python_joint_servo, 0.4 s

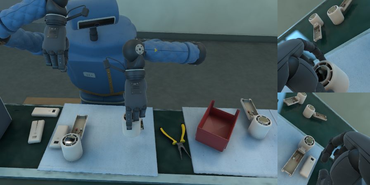R joints 153 15 -71 89 -92 109 -107, 584 -25 991, 0 0 -100, 100 0 0, 4, tips 17 32 107, 25 61 109, 6 44 75, -13 40 67. L joints 145 40 -88 97 80 -91 64, 698 209 876, 1 -1 -100, -99 -15 -1, 36, tips 16 -11 117, 27 -82 118, 6 -45 64, -13 -42 57. Torso joints 15. Camera 1196 236 1418, -76 -1 -65, -3 100 2
right.servo_j([2.668, 0.267, -1.232, 1.554, -1.607, 1.899, -1.862])
right.gripper.move(0.004)
right.move_thumb(0.017, 0.032, 0.107)
right.move_index(0.025, 0.061, 0.109)
right.move_middle(0.006, 0.044, 0.075)
right.move_ring(-0.013, 0.040, 0.067)
left.servo_j([2.539, 0.702, -1.543, 1.692, 1.388, -1.588, 1.117])
left.gripper.move(0.036)
left.move_thumb(0.016, -0.011, 0.117)
left.move_index(0.027, -0.082, 0.118)
left.move_middle(0.006, -0.045, 0.064)
left.move_ring(-0.013, -0.042, 0.057)
torso.move(0.015)

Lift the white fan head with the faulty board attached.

left.servo_j([2.579, 0.645, -1.564, 1.754, 1.387, -1.789, 1.463])
left.gripper.move(0.021)
left.move_thumb(0.018, -0.026, 0.116)
left.move_index(0.026, -0.067, 0.115)
left.move_ring(-0.013, -0.041, 0.057)
